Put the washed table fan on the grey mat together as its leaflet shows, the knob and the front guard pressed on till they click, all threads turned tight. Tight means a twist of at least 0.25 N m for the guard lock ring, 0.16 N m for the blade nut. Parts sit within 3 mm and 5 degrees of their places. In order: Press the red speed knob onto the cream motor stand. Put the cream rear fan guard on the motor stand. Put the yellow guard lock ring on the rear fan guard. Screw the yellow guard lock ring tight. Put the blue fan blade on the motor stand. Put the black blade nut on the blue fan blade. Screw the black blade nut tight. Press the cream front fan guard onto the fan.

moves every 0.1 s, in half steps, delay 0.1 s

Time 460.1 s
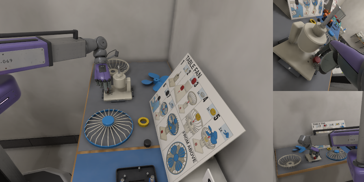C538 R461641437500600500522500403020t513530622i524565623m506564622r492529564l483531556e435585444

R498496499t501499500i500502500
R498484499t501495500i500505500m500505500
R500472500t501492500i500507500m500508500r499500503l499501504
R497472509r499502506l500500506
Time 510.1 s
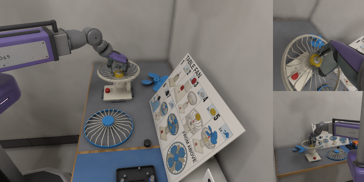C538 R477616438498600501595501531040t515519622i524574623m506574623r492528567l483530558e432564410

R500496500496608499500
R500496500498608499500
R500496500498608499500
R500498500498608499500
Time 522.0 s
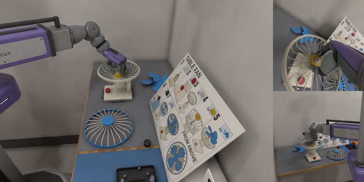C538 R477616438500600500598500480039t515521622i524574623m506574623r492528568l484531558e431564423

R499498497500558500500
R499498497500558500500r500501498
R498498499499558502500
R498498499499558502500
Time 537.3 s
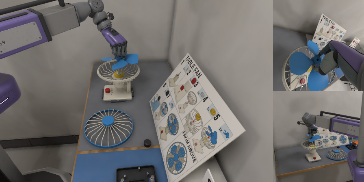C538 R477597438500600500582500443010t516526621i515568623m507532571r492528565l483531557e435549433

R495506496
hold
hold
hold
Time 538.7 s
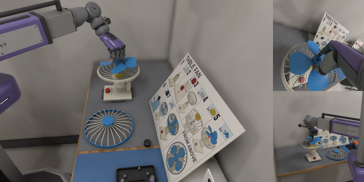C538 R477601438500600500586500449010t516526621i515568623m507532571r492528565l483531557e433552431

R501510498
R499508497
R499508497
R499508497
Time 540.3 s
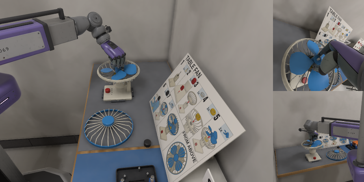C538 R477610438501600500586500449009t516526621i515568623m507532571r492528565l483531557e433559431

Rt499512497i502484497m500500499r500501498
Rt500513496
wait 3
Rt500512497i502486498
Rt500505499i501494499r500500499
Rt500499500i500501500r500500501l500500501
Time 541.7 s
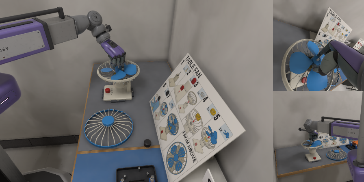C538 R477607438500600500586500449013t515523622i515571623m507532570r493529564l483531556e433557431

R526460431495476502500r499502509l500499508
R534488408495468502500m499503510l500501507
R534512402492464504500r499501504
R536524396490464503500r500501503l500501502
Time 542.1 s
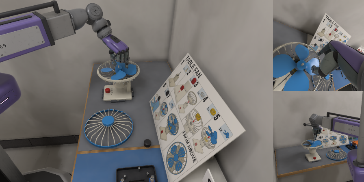C538 R482600423498600496594501466023t515518622i515577623m507534580r492530573l482531565e437552412

R535526398491464501500m500501503r500501503l500501503
R535526398492464499500m500501503r500501503
R535526398492464499500m500501503r500500503l500501505
R536526396490464498500
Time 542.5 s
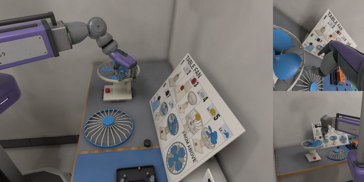C538 R489605404498599490599501490024t515517622i515578623m506535584r492531576l482532567e440555396

R534526397490464498500l500500502
R534524397490464498500
R534528397491464497500
R531540403492464497500
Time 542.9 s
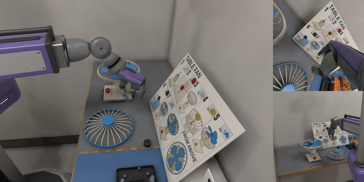C538 R497611382502599483599501517025t515517622i515578623m506536586r492531579l482532570e445560375

R528554412492464497500
R520572435492470497500
R511584459493476495500
R502574482495484496500
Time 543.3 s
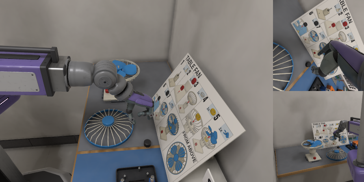C538 R503622364509597479591501541025t515517622i515578623m506536586r492531579l482532570e450570357

R498552493496490499500
R496526499
hold
hold
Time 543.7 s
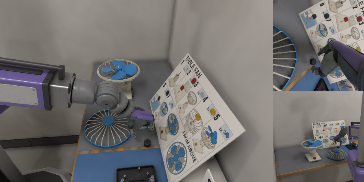C538 R504635361512597477587501549025t515517622i515578623m506536586r492531579l482532570e451580354

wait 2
Rt500497501i501504500m500502504
Rt499489502i503513499m499513519
Rt500480501i506520497m498532532
Rt500478499i505520496m499551530
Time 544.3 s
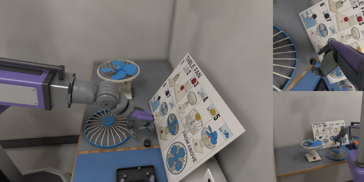C538 R504635361512597477587501549040t515510623i517586623m505544600r492531579l482532570e451580354

Rt500484499i503514497m501550518
Ri503506498m501536504
Rm501519499
hold
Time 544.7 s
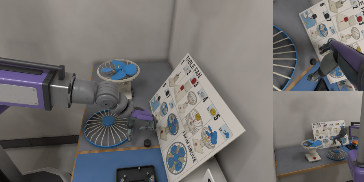C538 R504635361512597477587501549093t515491622i523603619m506600624r492531579l482532570e451580354

Rt500501500i501499501m501499500
Rt500505500i500496502m501494500
Rt500508500i500493503m500490500
Rt500510500i500491503m500490500
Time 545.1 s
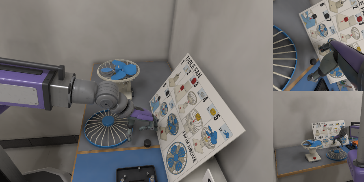C538 R504635361512597477587501549093t515492623i524602620m507601623r492531579l482532570e451580354

Rt500510499i500490502m500489500
Rt500509500i500490502m500489500
Rt500510500i500490501m500489500
Rt500509500i500489500m500489500
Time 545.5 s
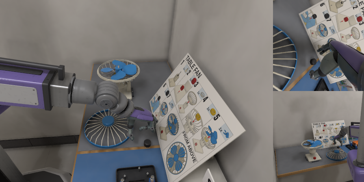C538 R504635361512597477587501549066t515506622i523588623m506586623r492531579l482532570e451580354

Rt500507500i500491500m500495500
Rt500506500i500498500m500496500
Rt500505500i500498500
Rt500499499i500497499m500497499r500500499
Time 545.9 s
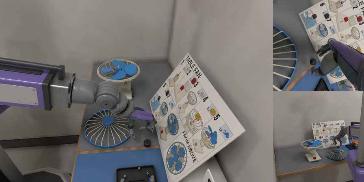C538 R504635361512597477587501549048t515515622i523579623m506578623r492531579l482532570e451580354

Rt500497500i500501500m500500499
Rt500501500i500499500m500501500
R501500496t500503500
R511510493501500498500t500504499i500497500m500498500
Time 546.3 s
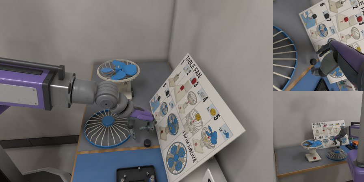C538 R504635361512597477587501549047t515515622i523578623m506577623r492531578l482532570e451580354

R521522489t501509498i500495500m500494499r500499497l501499498
R519530488t500501500i501500500m500499500r499500500l500500501
R512532490i500502500m500502501
R505528491r500501501
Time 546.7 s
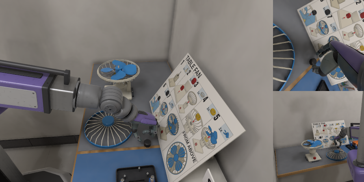C538 R508640360512597477587500549039t515521621i524575623m506574622r491531578l482532570e455585353

R501524492m500502500
R500514496
R499504497
hold
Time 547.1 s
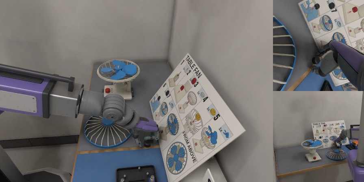C538 R509645358512597477587500549043t515519622i523577623m506577623r491532579l482532571e456588352

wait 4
Rt500504500i500497500m500497500
Rt500507500i500493500m500493500
Rt500510500i500490500m500490500
Rt500511500i500489500m500489500
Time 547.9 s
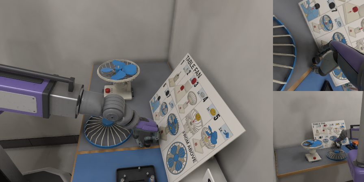C538 R509645358512597477587500549034t515523622i524572623m506572623r492532579l482532571e456588352

Rt500501500i500498500m500499500
Rt500505498i500497499m500498499r500499498l501500499
Rt501511496i499495499m500495498r500499496l502499496
Rt501514495i499492498m500493497
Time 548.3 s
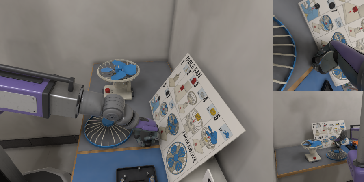C538 R509645358512597477587500549023t515529621i524566623m506567623r492531578l482532570e456588352

Rt501512496r500499496l502499496
Rt501513496i499491498m499492497r500499496l501499496
Ri499492498m499493498r500499496l501499496
Rr500499496l501499496
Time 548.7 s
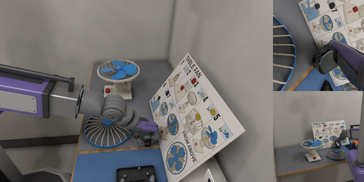C538 R509645358512597477587500549021t515530621i524565623m506566622r492530573l483530564e456588352

Rr500499496l501500496
R498482499r500499496
R498456499r500499496
R493432512500494500500r500499496l500501498
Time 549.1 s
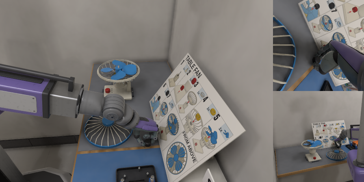C538 R509642359512597477587500549021t515530621i524565623m506565622r492529569l484530559e455585352

R484418532500486500500
R474418554500476500500r500500496l500501499
R465432572502470501500
R463444584502466501500
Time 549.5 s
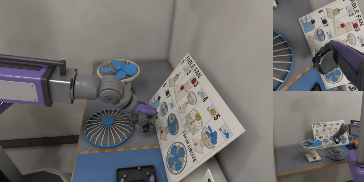C538 R506627365515597478582500557021t515530621i524565623m506565622r492528566l483531557e453574355

R461448588502462501500
R461448588502462501500
R461448588502464501500
R461448590502462501500
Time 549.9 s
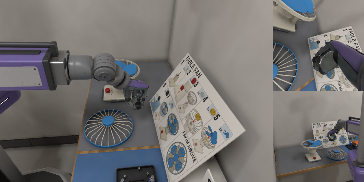C538 R497615387520597484562500579021t515530621i524565623m506565622r492528565l483531557e447563367

R461448588502462501500
R461446588502462501500
R461448588502462501500
R461448588502462501500
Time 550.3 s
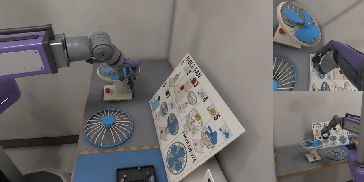C538 R489603406524597490538500593021t515530621i524565623m506565622r492528565l483531557e446554378

R463448589502462501500
R463448589502462501500
R463450589502464501500
R466472581502464501500
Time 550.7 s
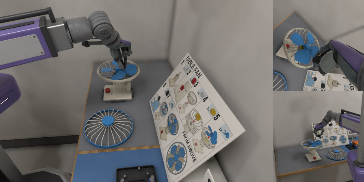C538 R481592426526596497511500599021t515530621i524565623m506565622r492528565l483531557e446545391

R472514564502466501500
R484542539502474501500
R492550516502486501500
R497538503502494501500
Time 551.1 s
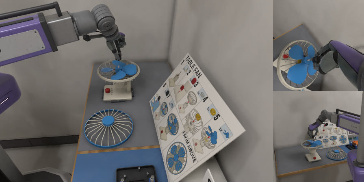C538 R477596438526596502490500600021t515530621i524565623m506565622r492528565l483531557e447550398

hold
hold
R499498497
hold
hold
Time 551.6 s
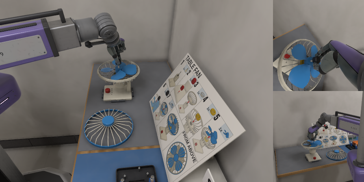C538 R476600438526597503489500599021t515530621i524565623m506565622r492528565l483531557e448552397

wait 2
R499500497
R499504497
R501506498
R500506500
R498506499
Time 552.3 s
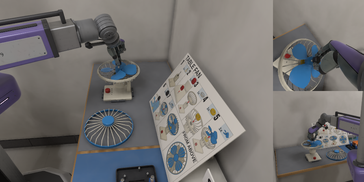C538 R476601438526597503489500599021t515530621i524565623m506565622r492528565l483531557e448553397

R498508499
R499510497
R499508497
R499508497
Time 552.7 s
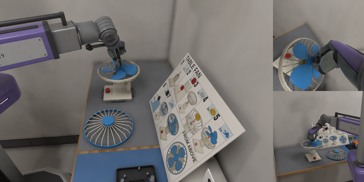C538 R476603438526597503489500599021t515530621i524565623m506565622r492528565l483531557e448555397

R499510497
R499510497
R499498497
hold
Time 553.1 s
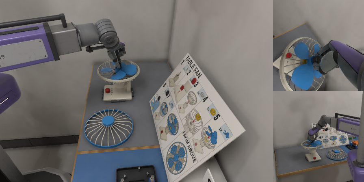C538 R476605438526597503489499599020t514530621i524565623m506565622r492528565l483531557e448556397

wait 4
Rt502509498i499494499m500496499
Rt501503500i500498500m500499500r500500499
Rt500499500i500501500m500501500r500500499l500500499
Rr499500500l500500499
Rt500499500i500501500r499500500l500500501
Rt500499500i500501500m500501500r500500501l500500501
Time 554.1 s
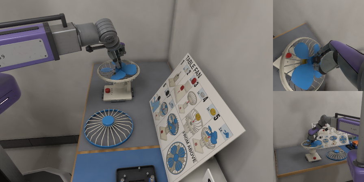C538 R476604438526597503489500599024t514528621i524567623m506567623r492528565l483531556e448556397

Rr501500500
R500498500499500502500
R502496501497500514500r500500502l500500502
R504494500496500528500t500499500i500501500m500501500r499501505
R506494500496500535500l500500502
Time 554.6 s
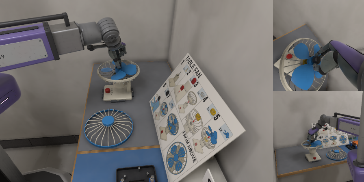C538 R476604438516599502489500599026t514527622i524568623m506568623r492528568l483531558e453555399

R504494500496496533500r500501504l500500505
R503496499497478520500l500500505
R500498500499462508500r500500501
R498498499499472502500
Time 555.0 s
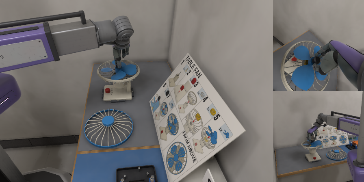C538 R477604438500600500474500597027t514526622i524569623m506569623r492529572l483531563e465554402

hold
R499498497500498500500
hold
hold
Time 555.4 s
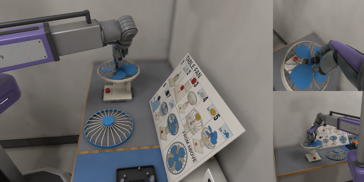C538 R477604438500600500470500595028t514526622i524569623m506569623r492529572l483531563e466554402

Rt501501500i500498500m501498500r499502506l500501508
Rt501504500i500495500m501495500
Rm500495500
R498498499500508500500t500499500i500495499m500495500l500501502
R498498499500546500500t501503499i499497499m500499499
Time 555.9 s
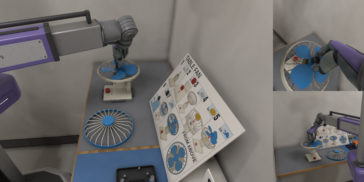C538 R477604438500600500470500595023t515527622i524565623m506565623r491531579l482532570e466554402

R499498497500586500500t501509497i499496499m500497498r501499496l500500498
R497498497501606498500t502515496i499494499m499496498l501499496
R496496499499612497500m499494498r500499496
R496496499501612498500r500499496l502500496
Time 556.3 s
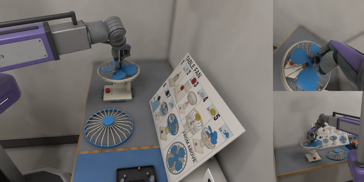C538 R477604438499600499521501598021t514529621i524564623m506564622r492531576l482532568e453554399

R498496499501610496500i498492499r500499496l502500496
R498496499500610496500r500499496l501500496
R498496499499612497500r500499496l500499496
R498496499499612497500t503512496r500499496l500499496
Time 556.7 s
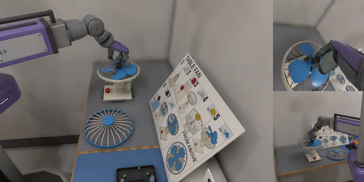C538 R477604438499600500586501551020t514529621i524565623m506564623r492530572l484531562e435554406

R498496499499610497500r500499496l500500497
R500496500499610497500r500499496
R500496500497612497500r500500496l500501498
R500496500496612499500
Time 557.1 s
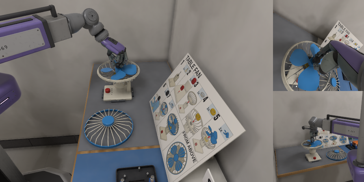C538 R477604438499600501596501472020t514529621i524564623m506564623r492528567l483531558e431554424

R500498500498610499500
R498498499497610501500t504513496r500500497
R498496499497606501500
R500496500497566501500
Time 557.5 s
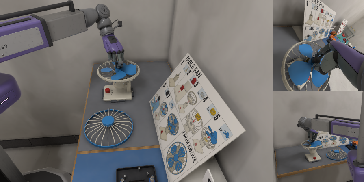C538 R477604438500600500536500407020t514529621i524564623m506564623r492528565l483531556e447554446

R500496500499524502500
hold
hold
Rt503510498i499495499m500496499
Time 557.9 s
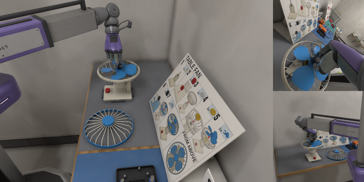C538 R477604438500600500517500401020t514529621i524564623m506564623r492528564l483531556e450554447

R499496497500494500500t501503499i500498499m500499499r500500499
R499496497500456500500t500499500i500501500m500501500r500500501
R498498499500414500500r499500500
R498498499500394500500i500501500m500501500r500500499
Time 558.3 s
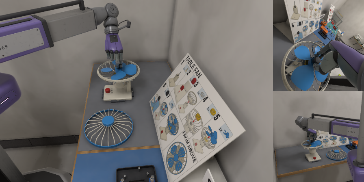C538 R477604438499600500538500408023t514527622i524566623m506565623r492528565l483531556e443554443

R499498497501388498500t500499500r500500499
R499498497501388498500t500497500i500503500m500503500r501500500
R497498497501388498500t500497500i500503500r500500501
R497498497503390499500i500503500r500500503l500500502
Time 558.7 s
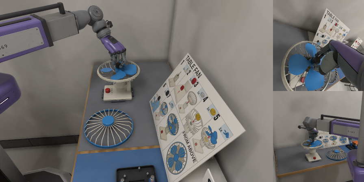C538 R477604439499600499593501464028t514525622i524568624m506568623r492528565l483531556e431555425

R499496497503390499500t501500500r499501505l500499506
R499496497503388499500t501501500i500501499m501500500r499501505l499500509
R500498496502388501500l499500505
R501498496504388501500r500502505l500502508
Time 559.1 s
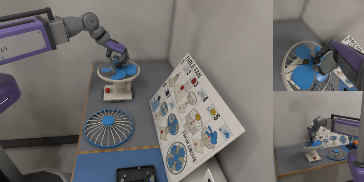C538 R476604439499600498594501534030t515525622i524570624m506569623r492529570l483531562e432554411

R501496496504390501500r500502505l500501506
R501496496504388501500r500501503l500501505
R501496498504388501500r500500502
R501498498503390503500l500501502
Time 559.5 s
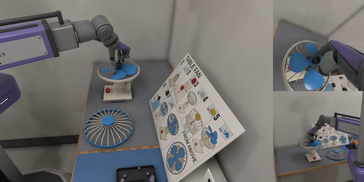C538 R476604438500600498538502592030t515525622i524570623m507569623r492531576l482532569e447554400

R501498498503396503500
R501496498503434503500
R499496497501474503500
hold
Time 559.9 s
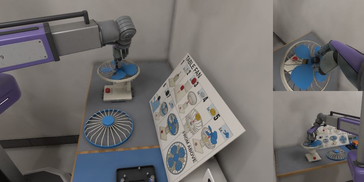C538 R477604438500600500472500596030t515525622i524570623m507569623r492531578l482532570e465554402

hold
Rt500501500m500498500
Rt500505500i500497500m500495500
Ri500493500m500495500
Rt500504500i500492500m500495500
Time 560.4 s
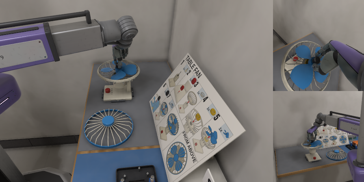C538 R477604438500600500470500595027t515527622i524569623m507567623r492531578l482532570e466554402

Rt500499500i500496500m500500499
R498500499500508500500t500504499i499500500m500497499
R498500499500546500500t501510497i499498499m499494498r500500497l501499498
R499498497498586499500t502515495i499495498m499492497r500499496l502499496
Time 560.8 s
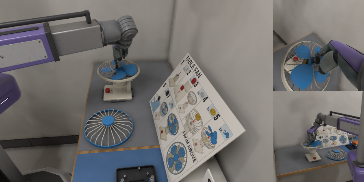C538 R477604438499600500476500597023t515528622i524565623m507565623r492531578l482532570e463554401

R497498497501606498500r500499496
R498498499501610498500i499493498m500492497r500499496l502500496
R498496499501612498500t502513496i499494499m500493498r500499496l501499496
R498496499500610496500r500499496l501499496
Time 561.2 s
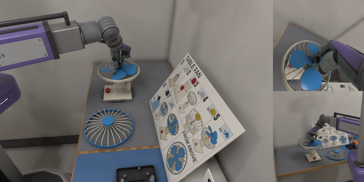C538 R477604438498600499541502591020t515530621i524565622m506564623r492530574l483531565e447555400

R496496500500610496500r500499496l501499496
R497496501499612497500i499493499r500499496l501500496
R498496499499612497500r500499496
R500496500499610497500m500492497r500499496l500500498
